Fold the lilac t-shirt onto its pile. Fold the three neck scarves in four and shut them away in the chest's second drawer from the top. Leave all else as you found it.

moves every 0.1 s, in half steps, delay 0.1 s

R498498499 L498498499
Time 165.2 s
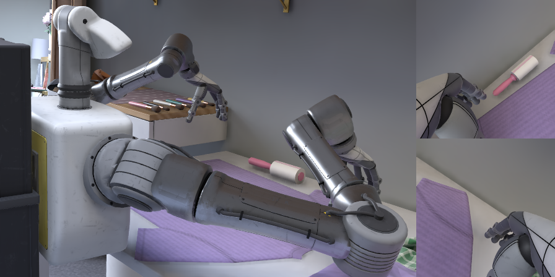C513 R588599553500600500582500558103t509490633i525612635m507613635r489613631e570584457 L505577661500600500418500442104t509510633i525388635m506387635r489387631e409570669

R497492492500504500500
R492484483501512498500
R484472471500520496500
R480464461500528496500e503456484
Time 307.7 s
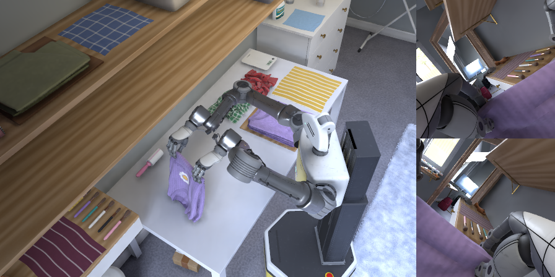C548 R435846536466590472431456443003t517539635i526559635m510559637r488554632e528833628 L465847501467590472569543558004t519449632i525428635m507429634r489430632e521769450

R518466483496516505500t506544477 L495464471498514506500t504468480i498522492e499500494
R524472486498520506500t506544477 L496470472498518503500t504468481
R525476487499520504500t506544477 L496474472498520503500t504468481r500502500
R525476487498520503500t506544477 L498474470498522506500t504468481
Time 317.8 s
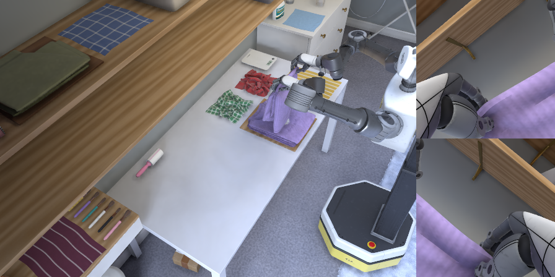C548 R596829664458586529428449548003t517539635i526559635m510559637r488553631e698814700 L570829625458587528572550452003t519447632i524427635m507429634r489431632e585754522

R467490517t506544476 L469492524t504469481e488528529
R465490519500500500500t506544476 L467494523t504469481e490530533
R465490519t506544476 L467492523t504469481
R464490517t506544477 L469492524t504469481
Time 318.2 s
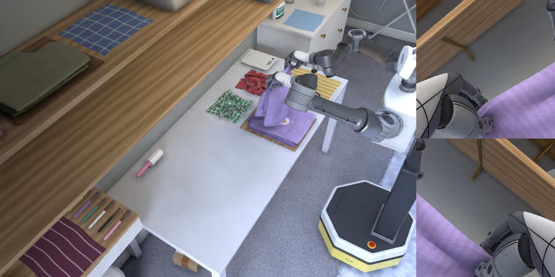C548 R588827670459586529428450548003t517539635i526558635m510559637r488553631e697812700 L562827631458587528572550451003t519447632i524427635m507429634r489431632e585754523

R465492516499500502500t506544477e467500484 L469494524500502500500t504469481
R467494517t506544476 L467496523t504469481
R467498520t506544476 L467500523t504469481
R466500521t506544476 L467502523t504469481e488540554
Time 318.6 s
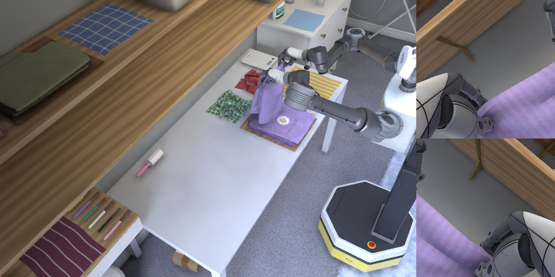C548 R580826675459587528428450549003t517539635i526558635m510559637r488553631e694809699 L554826637459587528571550451003t519447632i524427635m507429634r489431632e585755524

R466500521t506544476 L466502524t504469481e490540555
R465500519t506544476 L469500524t504469481e490544558
R465500519t506544476 L467502523t504469481e490546558
R467500520t506544476 L466500521t504469481
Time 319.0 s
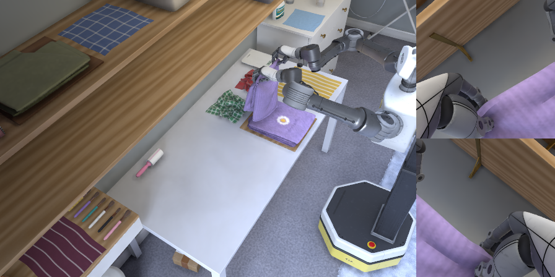C548 R572826680459587528428450549003t517539635i526558635m510559637r488553631e692809697 L546826642459587528571550451003t519447632i524427635m507429634r489431632e584757528

R467500517500500500500t506544476 L468504521500500500500t504469481
R466500514t506544476 L471506521t504469481
R468500508500498500500t506544476 L476508522t504469481
R475498503t506544476 L484508518498502499500t504469481
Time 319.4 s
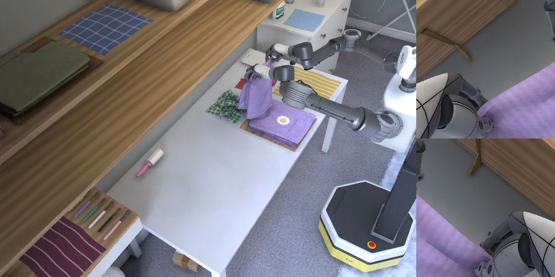C548 R563826686459587528428450549003t517539635i526558635m510559637r488553631e688809695 L537826648459587528572550451003t519447632i524427635m507429634r489431632e584759532

R484498495t506544476 L494508511t504469481
R494498488t506544476 L506508502t504469481
Rt506544476 L514510498t504469481
Rt506544476 Lt504469481
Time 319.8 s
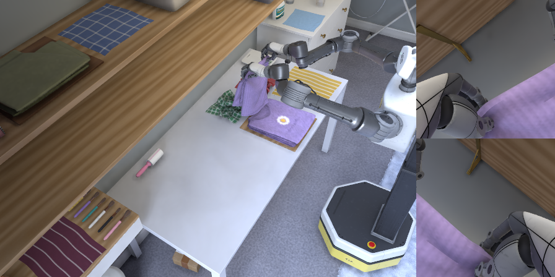C548 R559826690460587529429450549003t517539635i526558635m510559637r488553631e685809694 L532826651459587528572550451003t519447632i524427635m507429634r489431632e584761534

Rt506544476 Lt504469481
Rt506544476 Lt504469481
R506502476t506544476 L520514498t504469481
R508508473t506544476 L522520494t504469481
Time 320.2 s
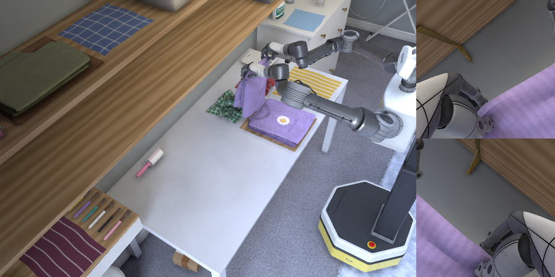C548 R559826690459587529429450549003t517539635i526558635m510559637r488553631e685809694 L532826651458586528572550452003t519447632i524427635m507429634r489431632e583761534

R512516474t506544476e472520481 L527528491t504469481e493546548
R518526471t506544476e476526482 L530538488t504469481e493550545
R520534470t506544476e476534482 L532542485t504469481e490556543
R520538470t506544476e476538482 L532546485498502499500t504469481e488558541
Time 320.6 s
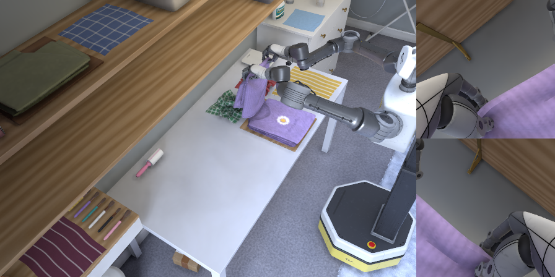C548 R561829688459587529429450549003t517539635i526558635m510559637r488553631e687811695 L534829650458586528572550451003t519447632i524427635m507429634r489431632e583762534

R522534472t506544476e479536481 L531544483t504469481e487562540
R525532471500498500500t506544476e481534482 L532540482t504469481e489556537
R528530474500500500500t506544476 L533532480498500499500t504469481
R530526475t506544476 L534530479t504469481
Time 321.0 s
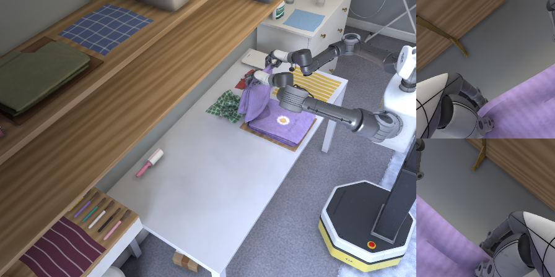C548 R565837685459586529429450549003t517539635i526558635m510559637r488553631e690816696 L539837647458586528571550451003t519447632i524427635m507429634r489431632e581766533

R530528475t506544476 L534532479t504469481
R528528474t506544476 L533532480t504469481
R527530475t506544476 L530532480t504469481
R527530478t506544476 L530532480t504469481
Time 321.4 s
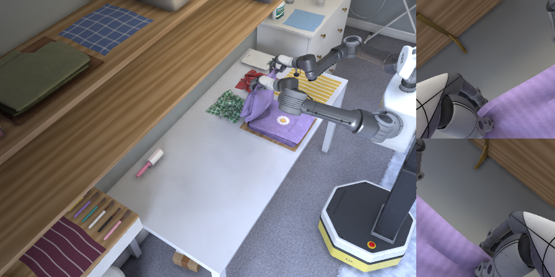C548 R571843681458586529429449549003t517539635i526558635m510559637r488553631e693821696 L545843643458586528572550451003t519447632i524427635m507429634r489431632e580769532

R527530478t506544476 L529530479t504469481e494542531
R527528478t506544476e487522487 L529530479t504469481e494542531
R529530479t506544477e489520489 L530530480t504469481e494544528
R527530478500500497500t506544477 L528532481498500499500t504469481e494544528
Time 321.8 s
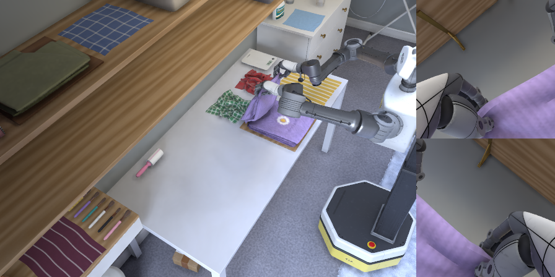C548 R577849677458586529429450549003t517539635i526558635m510559637r488553631e696825697 L551849639459587528572550451003t519447632i524427635m507429634r489431632e579772531

R526530480498500496500t506544476 L528532481t504469481
R526530480t506544476 L528532481497500498500t504469481
R527530478t506544476 L529532482t504469481
R527530478500500497500t506544476 L529530482t504469481
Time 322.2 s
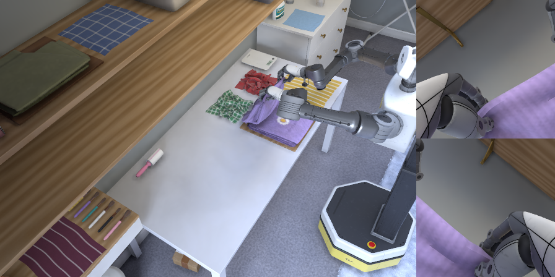C548 R583855673460587528428451549003t517539635i526558635m510559637r488553631e699829697 L557856635460587527572549451003t519447632i524427635m507429634r489431632e578776531

R526530480498500496500t506544477 L530532480498500499500t504469481e496538525
R526532477t506544477 L528534481497500498500t504469481
R527532478500500497500t506544476 L528532481497500498500t504469481
R527532478t506544476 L530532480t504469481
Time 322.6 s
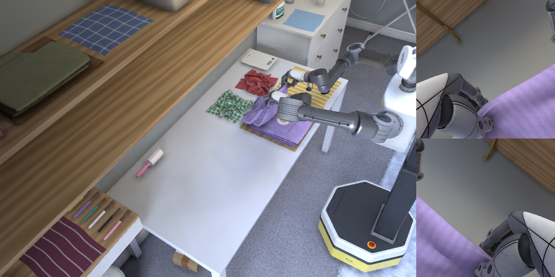C548 R588862669461588527427452550003t517539635i526558635m510559637r488553631e701834696 L562862631461588527573548451003t519447632i524427635m507429634r489431632e577780532

R524528478500500497500t506544476 L529530482498500499500t504469481
R521524483t506544477e487512490 L524526486t504469481
R514516488t506544477e485504493 L516518489498502499500t504469481
R506508492t506544476 L509510495t504469481
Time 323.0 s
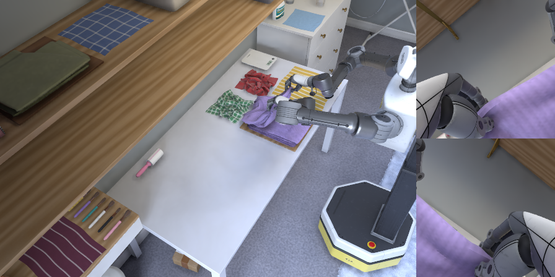C548 R593867666462589526427454550003t517539635i526558635m510559637r488553631e703838695 L567868627462589526573546450003t519447632i524427635m507429634r489431632e576784532

Rt506544476 L505504496498500499500t504469481e502512520
Rt506544476 Lt504469481
Rt506544477 Lt504469481
R504502495t506544477 Lt504469481
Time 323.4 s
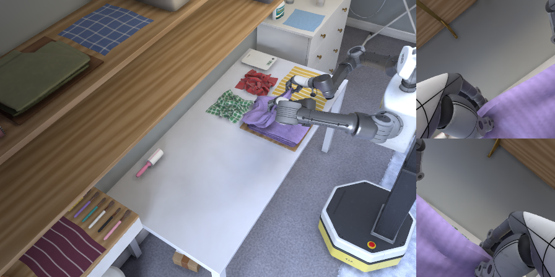C548 R594868665462589526427454550003t517539635i526558635m510559637r488553631e703838695 L568868627463589526574545450003t519447632i524427635m507429634r489431632e576784532

Rt506544476 Lt504469481
Rt506544476 L506504499t504469481
Rt506544476 L506506502t504469481
Rt506544477 Lt504469481
Rt506544477 L506504499t504469481
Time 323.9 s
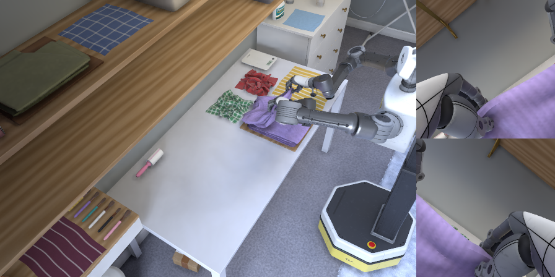C548 R594868665462589526427454550003t517539635i526558635m510559637r488553631e703838695 L568869627463589526574545450003t519447632i524427635m507429634r489431632e576784533

Rt506544476 Lt504469481
Rt506544476 Lt504469481
Rt506544476 Lt504469481
R505504494t506544477 L508506496t504469481
R510510490498500499500t506544477 L513512493t504469481
R518518486498500496500t506544476 L520520490498500499500t504469481
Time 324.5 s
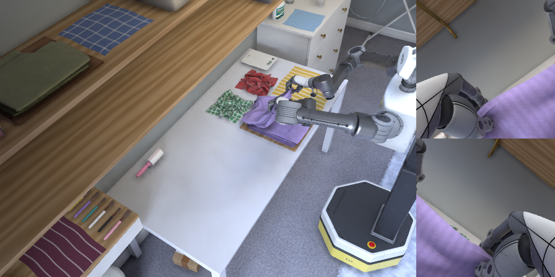C548 R594868665462589526427454550003t517539635i526558635m510559637r488553631e704838695 L569869627463589526574545450003t519447632i524427635m507429634r489431632e576785533

R522524484t506544476 L525526487497500498500t504469481
R526528482498500496500t506544476 L529530485497500498500t504469481
R528530481498500496500t506544477 L529530485497500498500t504469481e500526520
R526530482498500496500t506544477 L528530484498500496500t504469481
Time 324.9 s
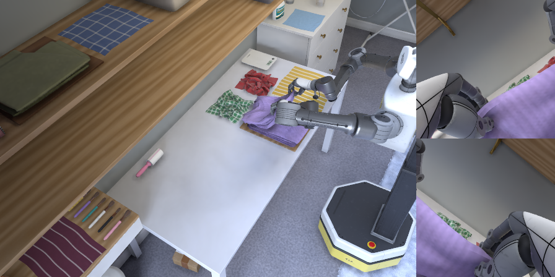C548 R599874662465590524425457551003t517539635i526558635m510559637r488553631e707842695 L574874624464590524575543449003t519447632i524428635m507429634r489431632e576789534

R528530484498500496500t506544477 L528530484498500496500t504469481
R528528481498500496500t506544476e495508494 L531530483495500496500t504469481
R528528481498500496500t506544476e494506495 L531530483t504469481
R526528482499500494500t506544476 L529530485497502498500t504469480
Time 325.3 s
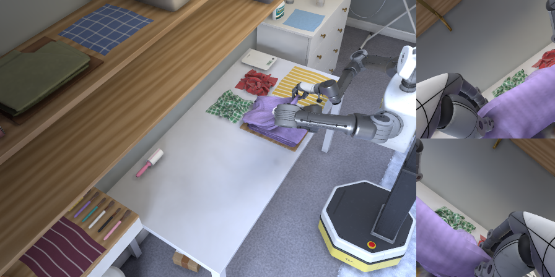C548 R604879660467591523425460552003t517539635i526558635m510559637r488553631e709845694 L578879622467592523576540449003t519447632i524428635m507429634r489431632e576792535

R526530482t506544477 L529530485498502496500t504469480
R526530482498500496500t506544477 L528530484496500495500t504469481e501522511
R525532481495500494500t506544476 L526534482495500494500t504469481e503520512
R522532482496498492500t506544476 L524534486494500495500t504469481
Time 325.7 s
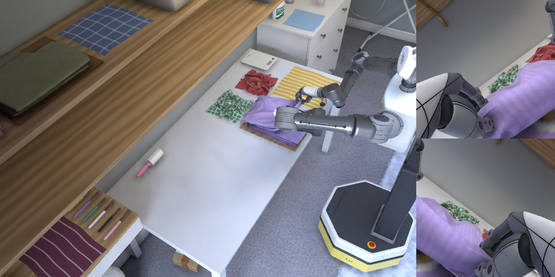C548 R610885657469593521424463553003t517539635i526558635m510559637r488553631e712848693 L584885618470593521577537448003t519447632i524428635m507429634r489431632e576797536

R522532482496498492500t506544476 L524532486495500494500t504469480
R522532482496500492500t506544477 L524532486493500492500t504469480
R522532482496500492500t506544477i494479490 L523534483493500492500t504469481
R522534482496500492500t506545476e488502496 L523534483495500494500t504469481
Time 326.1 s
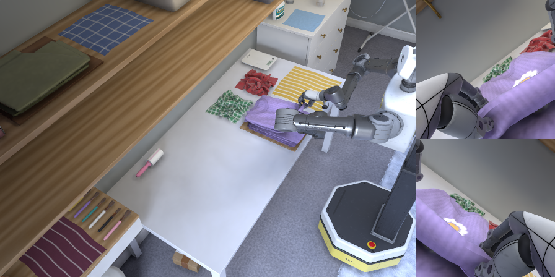C548 R614891654474595518422469554003t517539635i526558635m510559637r488553631e714851692 L588892616474595518579531447003t519448632i525428635m507429634r489431632e576801537

R522534482496500492500t506545476i494479490 L525534484495500494500t504468481e499538489
R519534485493500489500t506545476 L523534487492502491500t504468480e498538483
R517534485491500485500t506545476m495483491 L518536486490502487500t504468480e501522493
R514530488493498487500t506545476 L516532489491500485500t504468480e502508501
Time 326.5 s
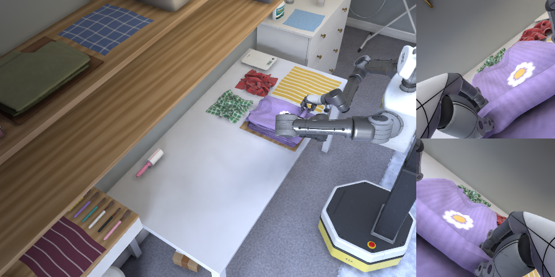C548 R619898651480597513420476555003t517539635i526558635m510559637r488553631e715853691 L593899613480597513580524445003t519448632i525428635m507429634r489431632e576808535

R510526490494498488500t506545476 L513526493493500489500t504468480e500502503
R508518493496500492500t506545476 L509518495495500494500t504468480
Rt506545476 Lt504468480
Rt506545476i495478489 Lt504468480
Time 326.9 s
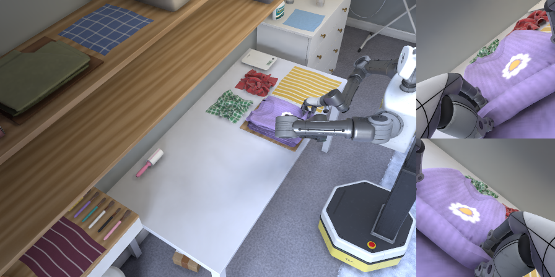C548 R621903649488599508418485556003t517539635i526558635m509559637r488552631e715854691 L595903611488599509582515444004t519448632i525428635m507428634r489431632e576809535

Rt506545476 Lt504468480
Rt506545476 Lt504468480
Rt506545476 Lt504468480
Rt506545476 Lt504468480
Rt505539480i498481491m497486493r500499499 L506508495t503473484i498520493m499509497r500500499
R506506495498500496500t501515493i501499498m498501498r500513502 L506508495497500498500t499497496i499507498m500499500r500493500
